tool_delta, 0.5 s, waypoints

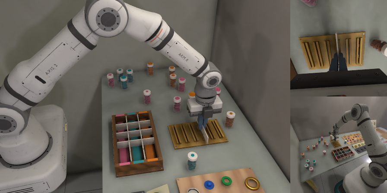R 179 670 670, 0 100 0, 99 0 14, 2. Base. Camera 704, -3 61 79, 100 5 0

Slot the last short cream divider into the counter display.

R489461463500500528498
